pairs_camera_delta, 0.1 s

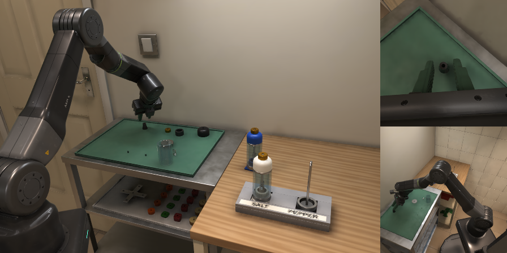R -195 -43 1373, -23 46 86, 89 -25 37, 30. Base. Camera 603, -7 -90 -43

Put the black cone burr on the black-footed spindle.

position x=-2 y=+9 z=+8 | base forward=+0 left=+0 turn_left=+0.0
